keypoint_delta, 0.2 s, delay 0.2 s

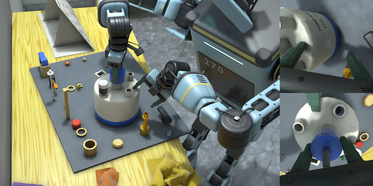R -34 882 1090, 0 100 0, -19 0 -98, 58. L 76 963 1062, -49 83 27, 72 56 -41, 91. Base. Camera 1911, 4 67 74, 100 -6 0

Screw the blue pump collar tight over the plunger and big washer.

R499503500548500455456501546 L497505501504499499507510497 B500500500
